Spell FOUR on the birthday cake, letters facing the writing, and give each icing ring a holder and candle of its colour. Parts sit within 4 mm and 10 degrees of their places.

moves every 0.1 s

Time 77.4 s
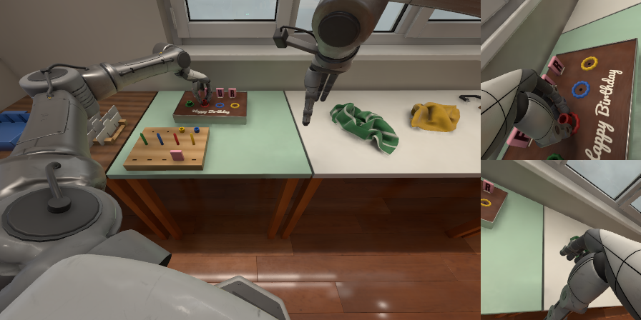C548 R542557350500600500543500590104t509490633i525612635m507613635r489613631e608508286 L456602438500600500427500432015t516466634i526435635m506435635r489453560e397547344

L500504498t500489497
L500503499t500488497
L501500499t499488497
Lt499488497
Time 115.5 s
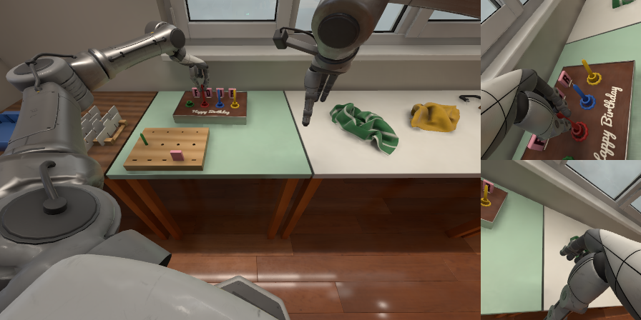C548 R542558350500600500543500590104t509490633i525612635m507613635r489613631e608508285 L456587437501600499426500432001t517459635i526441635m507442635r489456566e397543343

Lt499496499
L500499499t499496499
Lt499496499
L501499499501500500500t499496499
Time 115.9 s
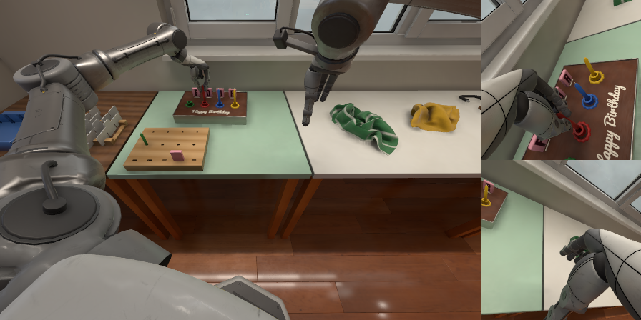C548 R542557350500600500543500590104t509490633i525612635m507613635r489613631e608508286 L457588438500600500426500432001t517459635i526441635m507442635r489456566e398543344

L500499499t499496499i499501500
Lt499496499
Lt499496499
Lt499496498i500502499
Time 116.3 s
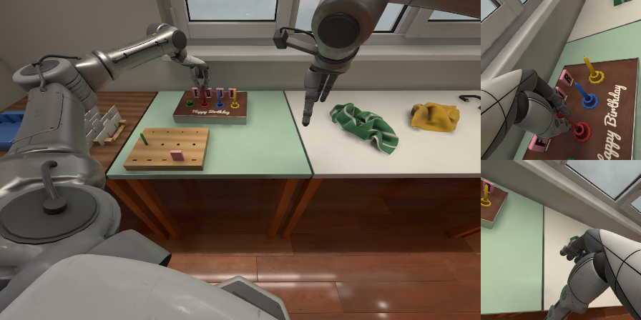C548 R542558350500600500543500590104t509490633i525612635m507613635r489613631e608508286 L456588439500600500426500432001t517459635i525440636m507442635r489456566e398543344

L499499497t499496498
L497501497t499496499
L498503497500499500500t499496499
L500504498t498496499
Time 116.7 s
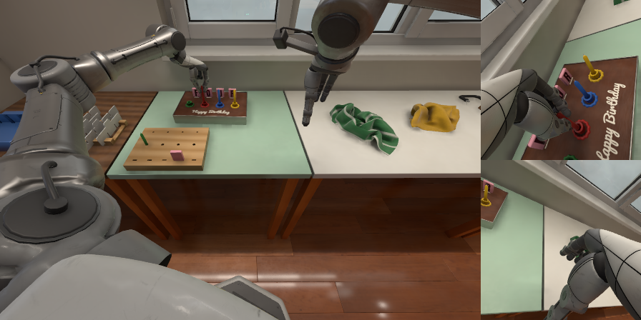C548 R542558350500600500543500590104t509490633i525612635m507613635r489613631e608508286 L456589438500600500427500432001t517459635i526441635m507442635r489456566e397543343

L501505499t498496499
L501505499t498496499
L500504499t498496499
L500503499t498496499
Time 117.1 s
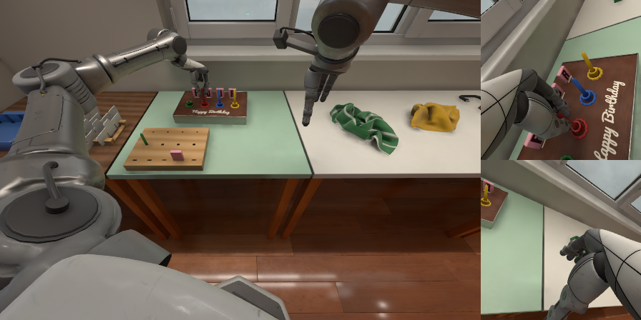C548 R542558350500600500543500590104t509490633i525612635m507613635r489613631e608508286 L456592438500600500427500432001t517459635i526441635m507442635r489456566e397545343

Lt498496499
Lt498496499
Lt498496499
Lt498496499
Lt499497499
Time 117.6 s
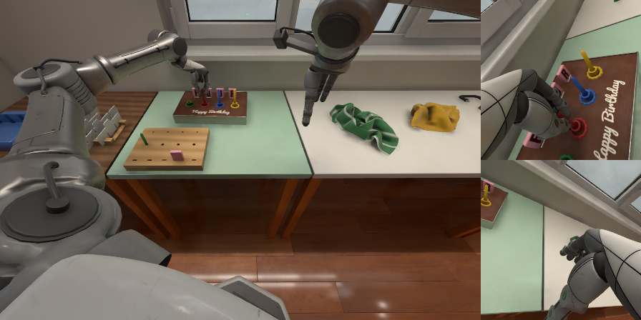C548 R542558350500600500543500590104t509490633i525612635m507613635r489613631e608508286 L456593438500600500427500432001t517459635i526441635m507442635r489456566e397545343

L501499498t500499500i500501500m500501500
Lt500501500i500499500m500499500
hold
L500499499t500501500i500499500m500499500
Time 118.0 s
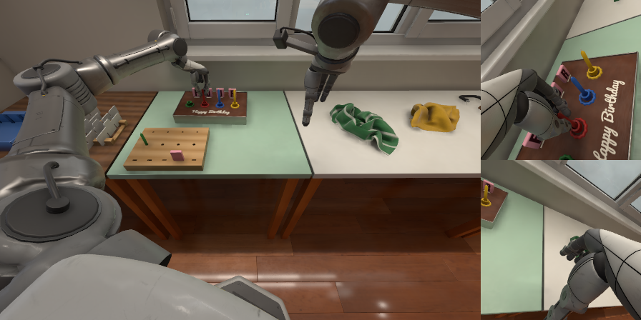C548 R542558350500600500543500590104t509490633i525612635m507613635r489613631e608508286 L456593438500600500427500432004t517460635i526440635m507441636r489456566e397545343

Lt500501500i500498500m500499500
Lt500503500i500496500m500496500
Lt499504500i500495500m500495500
Li500496500m500495500
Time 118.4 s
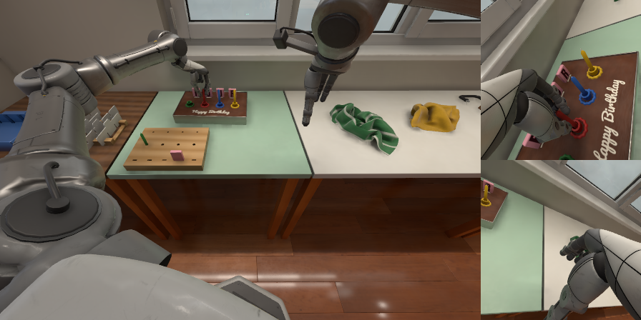C548 R542558350500600500543500590104t509490633i525612635m507613635r489613631e608508286 L456593438500600500427500432011t516463635i526435635m507437636r489456566e397545343

Lm500498500
Li500501500r500500501
L500490498t500503499i500497500m500497500r500501503
L500479498i500498500r500501504
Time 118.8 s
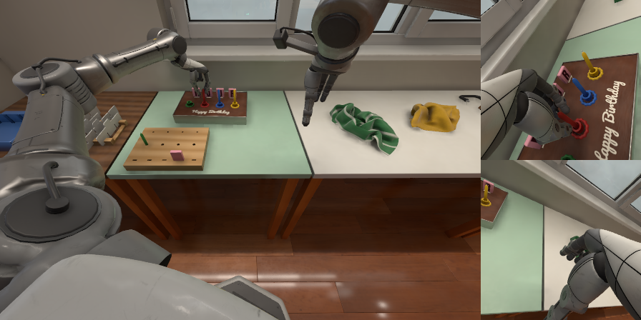C548 R542558350500600500543500590104t509490633i525612635m507613635r489613631e608508285 L456590438500600500427500432016t516466634i526433635m507434635r490457568e397545343

L498467495r500500504
L495459490e498480498
L488461479
L478471467500499501500r500500501
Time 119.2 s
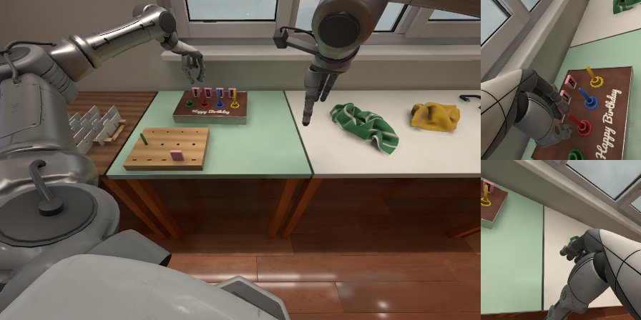C548 R542557350500600500543500590104t509490633i525612635m507613635r489613631e608508285 L451575432500600501427500431019t516467634i526432635m507432636r489456571e393536340

L472487459
L470501455
L469509455
L469510455499499500500
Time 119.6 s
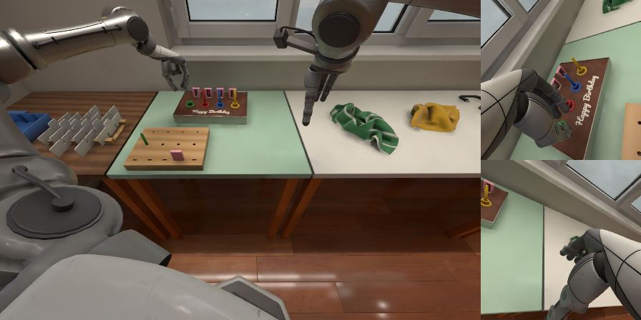C548 R542557350500600500543500590104t509490633i525612635m507613635r489613631e608508286 L438576413499600501428500431019t516467634i526432635m507432636r490456571e377528323

L470510454
L470510454
L469511454
L469511454499499499500
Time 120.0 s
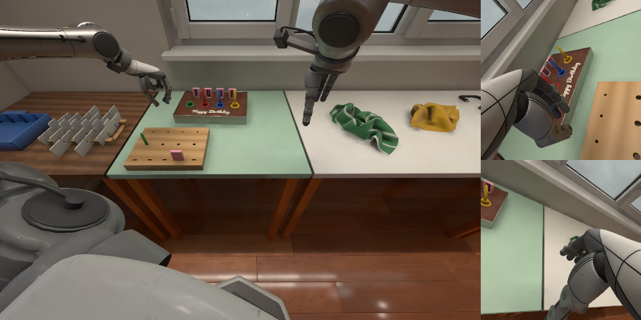C548 R542557350500600500543500590104t509490633i525612635m507613635r489613631e609509286 L425580394499600501429500430019t516467634i526432635m507432636r490456571e369514302

L470511455
L471513457499499500500e498478464
L474515463
L479515470
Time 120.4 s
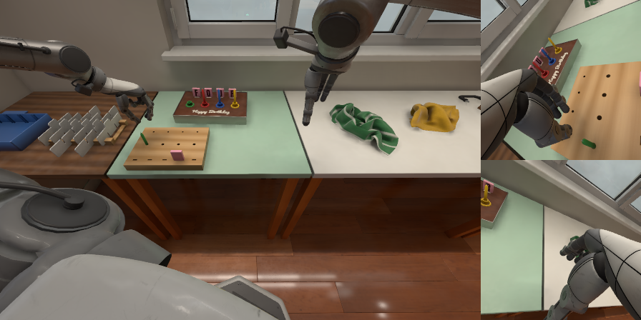C548 R542557350500600500543500590104t509490633i525612635m507613635r489613631e608509286 L413586377500600501430500429019t516467634i526432635m507432636r490456571e368503285

L486515479
L493514488
L497509495
hold
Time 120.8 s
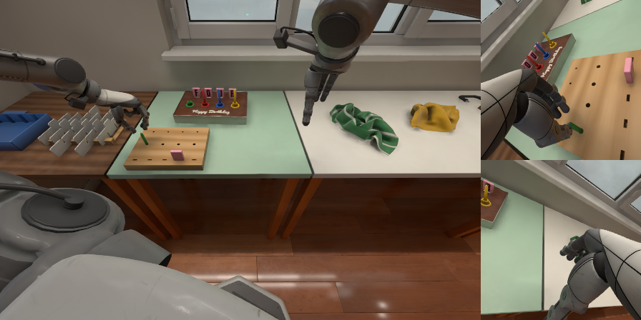C548 R542557350500600500543500590104t509490633i525612635m507613635r489613631e608509286 L410592373500600500429500429019t516467634i526432635m507432636r490456571e368501282

hold
L501498498
hold
L500504499
L500512500i499501500m500502500
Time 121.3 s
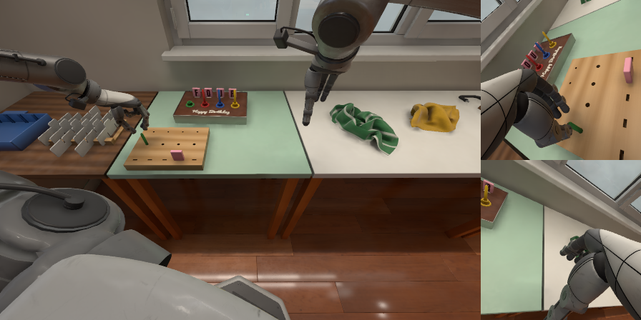C548 R542557350500600500543500590104t509490633i525612635m507613635r489613631e608509286 L410592373500600500429500429019t516467634i526432635m507432636r490456571e368501282

L501517500t501496500i499504500m500505500
L501518499i500505500m500506500
L500514498t501496500i500505500m500506499
L500510498t501497500i500505500m500506499
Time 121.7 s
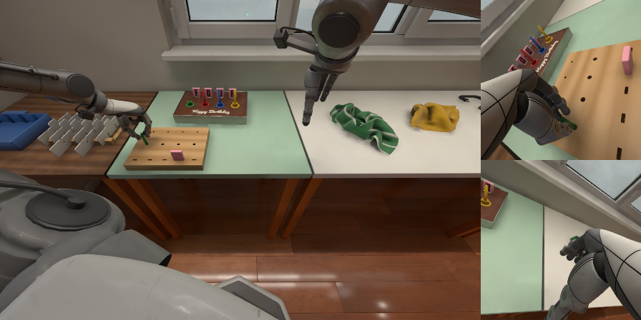C548 R542557350500600500543500590104t509490633i525612635m507613635r489613631e608509286 L410600373500600500430500429009t516463634i526437635m507439635r490456571e368503285

L501505498t500497500i500505500m500505500
L501501499t500497500i500505500m500504500
Lt500499500i500505500m500503500
Lt500497499i499501499m500501499r500500499
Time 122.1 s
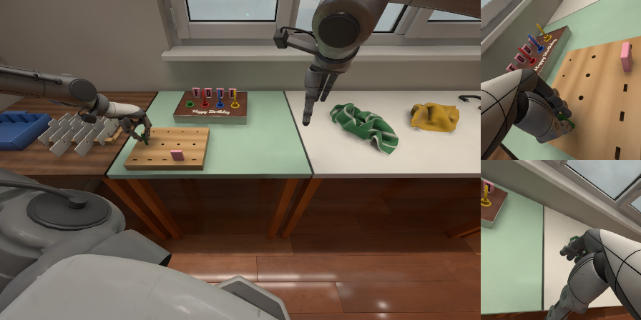C548 R542557350500600500543500590104t509490633i525612635m507613635r489613631e608509286 L410602373500600500429500429003t517462634i526442636m507444635r490456571e368504286

Lm500500499r500500497
L500491499t501494499i500502499m500502499
L500481500r500500497
L502472505t500496499r500499497
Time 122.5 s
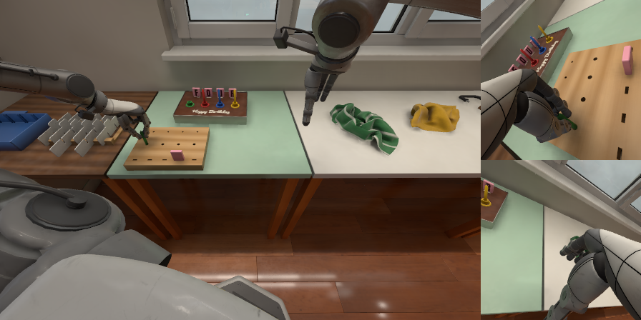C548 R542557350500600500543500590104t509490633i525612635m507613635r489613631e608509286 L410598373500600500430500429001t517460634i526442636m507443635r490456568e368503285

L506468513
L513473527
L519484540
L521492547
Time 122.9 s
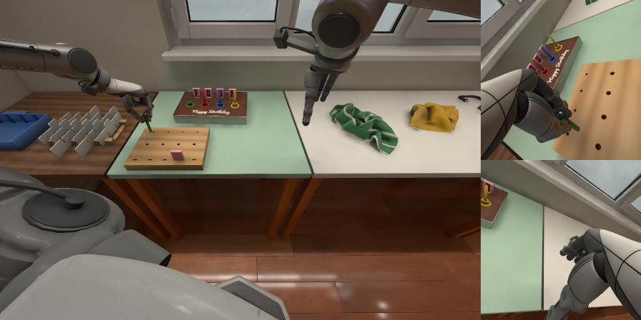C548 R542557350500600500543500590104t509490633i525612635m507613635r489613631e608509286 L414588382500600500429500429001t517460634i526442636m507444635r489455566e368507292

L521494548500501500500
L521495547
L522497546
L522497547502501500500
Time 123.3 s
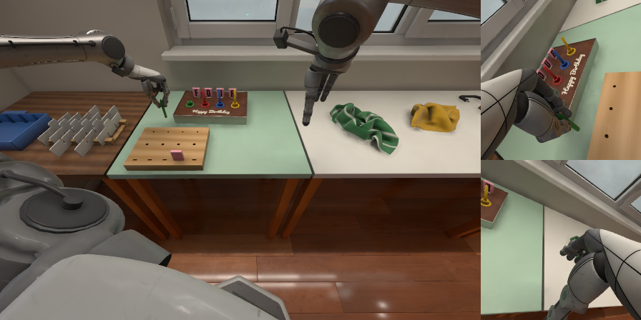C548 R542557350500600500543500590104t509490633i525612635m507613635r489613631e609508286 L424586406500600499429499430001t517460634i526442636m507444635r489455566e371521311

L522497548
L522498547501501500500e528530545
L521499545501501501500e533525543
L519500540e534520538
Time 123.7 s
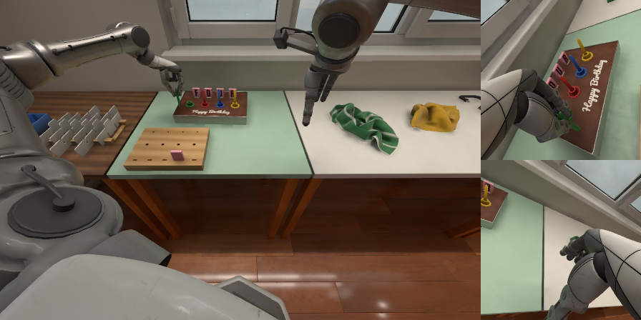C548 R542558350500600500543500590104t509490633i525612635m507613635r489613631e608508286 L433586427500600499427499431001t517460634i526442636m507444635r489455566e382534330

L516501533
L511503523
L507505514
L503504507
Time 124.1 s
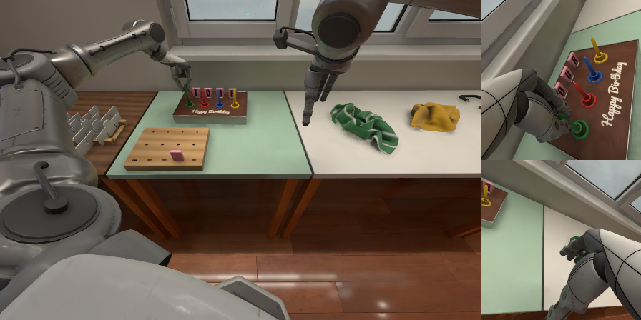C548 R542557350500600500543500590104t509490633i525612635m507613635r489613631e608508285 L438588438500600499427499431001t517460634i526442636m507444635r489455566e392539339

L501500502501501500500
L501499499
L501499498501500500500
hold
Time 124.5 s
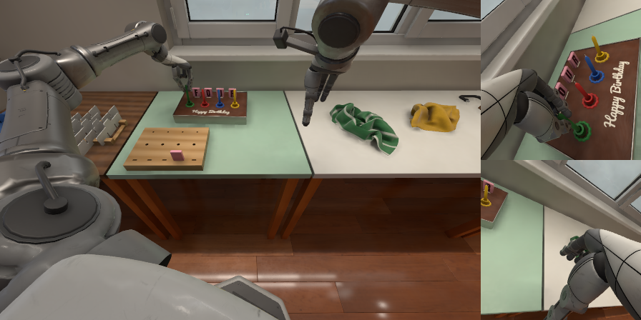C548 R542557350500600500543500590104t509490633i525612635m507613635r489613631e608508286 L438588439500600500427500432001t517460634i526442636m507444635r489455566e393540340

hold
L501499498
L502501499
L502503499
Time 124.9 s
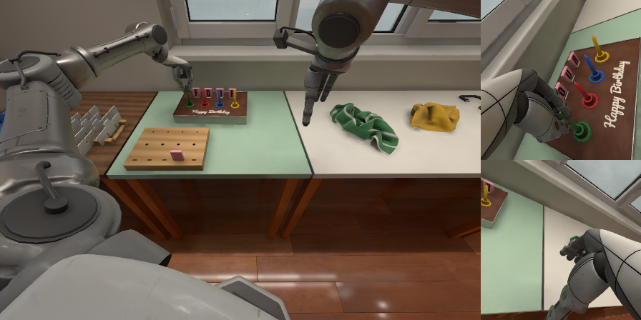C548 R542557350500600500543500590104t509490633i525612635m507613635r489613631e608508286 L439589439500600500427500432001t517460634i526442636m507444635r489455566e393540340

L501504498
L500505498
L499505498
L499504498
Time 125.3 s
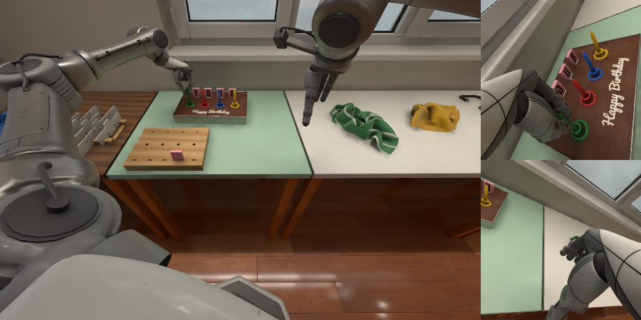C548 R542557350500600500543500590104t509490633i525612635m507613635r489613631e608508286 L438592439500600500427500432001t517460634i526442636m507444635r489455566e392541340

L499502498
L500501498
hold
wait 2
Lt500499500i499501500m500501500
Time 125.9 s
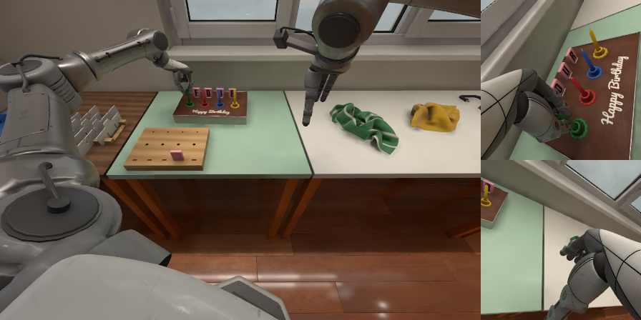C548 R542557350500600500543500590104t509490633i525612635m507613635r489613631e608508286 L438593439500600500427500432001t517460634i526442636m507444635r489455566e392542340

L500500498t500501500i500499500m500499500
hold
Lt500501500i500499500m500499500
L501499499t500501500i500499500m500498500
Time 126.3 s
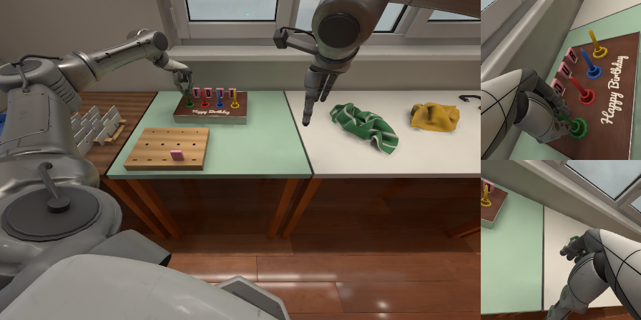C548 R542557350500600500543500590104t509490633i525612635m507613635r489613631e608508286 L438593439500600500427500432004t516462634i526441636m507443635r489455566e392542340

Lt500502500i500497500m500497500
Lt500503500i500496500m500495500
Lt500502500i500496500r500500501
Li500497500m500496500r500501503
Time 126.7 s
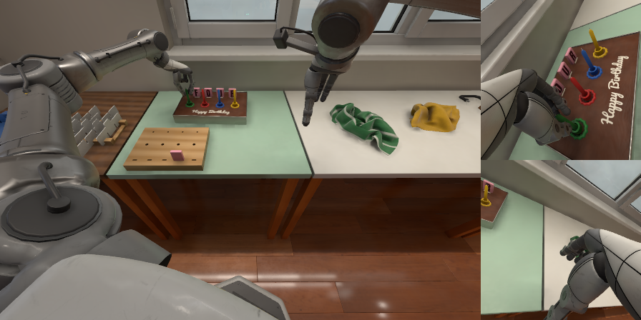C548 R542557350500600500543500590104t509490633i525612635m507613635r489613631e608508286 L438593439500600500427500432011t516464634i526437636m507438635r489455567e392542340

L500494498t500501500i500497500m500496500r500501504
L500486498t499504500i499494500m500494500
L501477499t500502500i499497500m500497500r500500502
L501467499t499505500i500496500m500495500
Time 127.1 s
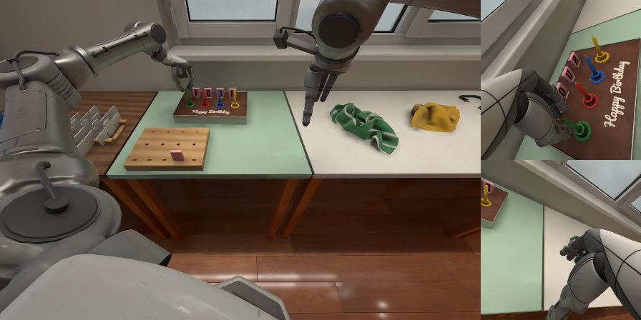C548 R542557350500600500543500590104t509490633i525612635m507613635r489613631e608508285 L438586439500600500427500432019t516467634i525432636m507432635r490456570e392540340

L498461501t500502500i500498500m500498500
L493460508t499505500i500495500m500495500
L489465515t499507500i500493500m500493500
L486475519t498510500i500490500m500490500
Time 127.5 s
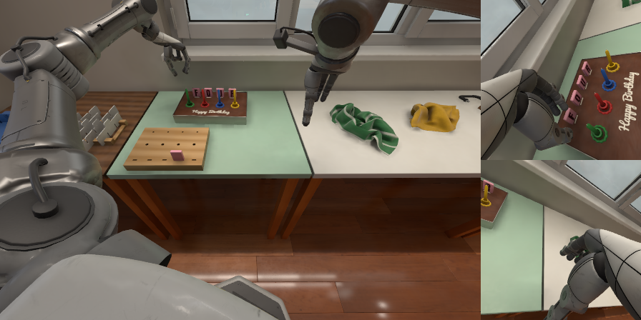C548 R542557350500600500543500590104t509490633i525612635m507613635r489613631e608508286 L434570444500600500427500432033t515474634i526425636m507425635r490456571e398536343

L486483518t498511500i500490500m500490500
L489489513t498510500i500490500m500490500
L492493507t499505500i500494500m500494500
L497496502
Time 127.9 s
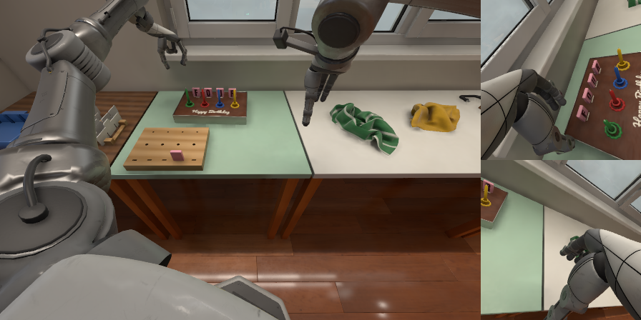C548 R542557350500600500543500590104t509490633i525612635m507613635r489613631e608508285 L430567450500600500427500432054t513484634i526414636m507414635r490456571e409533349

L500498499
hold
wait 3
L501498497
hold
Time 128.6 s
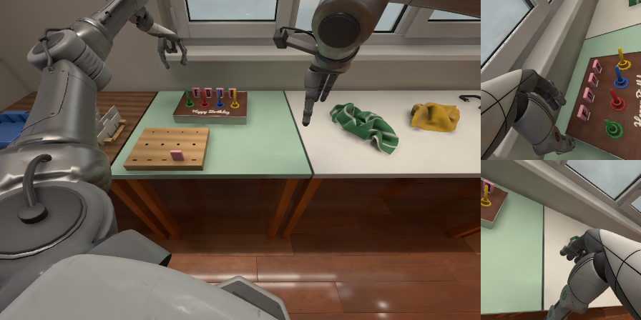C548 R542557350500600500543500590104t509490633i525612635m507613635r489613631e608508285 L430567450500600500427500432054t513484634i526414636m507414635r490456571e409533349

hold
L501499497
hold
hold
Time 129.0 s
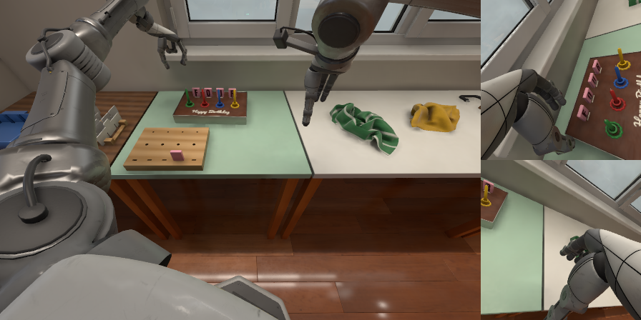C548 R542557350500600500543500590104t509490633i525612635m507613635r489613631e608508285 L430567450500600500427500432054t513484634i526414636m507414635r490456571e409533349

hold
hold
hold
hold
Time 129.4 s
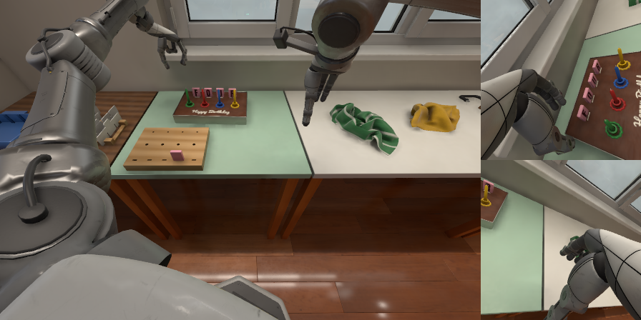C548 R542557350500600500543500590104t509490633i525612635m507613635r489613631e608508285 L430567450500600500427500432054t513484634i526414636m507414635r490456571e409533349

hold
hold
hold
hold
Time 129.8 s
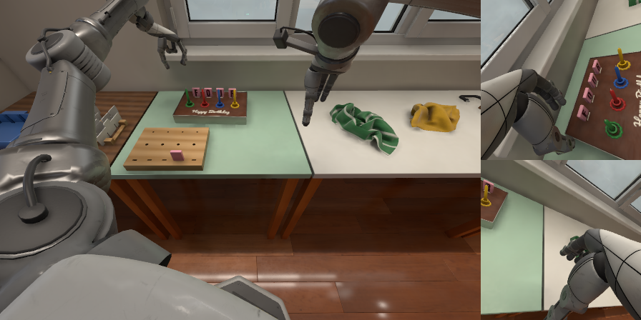C548 R542557350500600500543500590104t509490633i525612635m507613635r489613631e608508285 L430567450500600500427500432054t513484634i526414636m507414635r490456571e409533349

done
